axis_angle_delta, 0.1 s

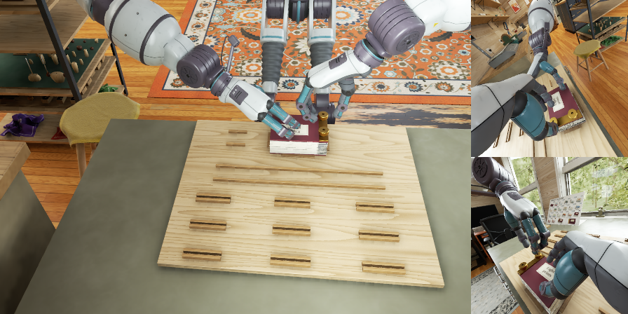R 599 -32 85, -21 69 -70, 89 43 15, 50, tips 22 23 153, 30 93 154, 6 93 155. L 618 59 128, 0 0 -100, -9 100 0, 37, tips 22 -28 153, 34 -86 155, 9 -86 154. Base. Camera 1431 -30 772, -71 -11 -70, -11 99 -5

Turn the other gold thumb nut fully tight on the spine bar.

right position: 0.0 0.0 -0.7; rotation: -0.56 -0.68 0.48 0.3; gripper: 5.4; thumb: -0.9 -0.4 -0.1; index: 0.0 0.0 0.0; middle: 0.0 0.0 0.1
left position: -2.3 0.0 -0.9; rotation: 0.00 0.00 1.00 11.5; gripper: 3.4; thumb: 0.0 -0.3 0.0; index: 0.0 0.1 0.0; middle: 0.0 0.0 0.0
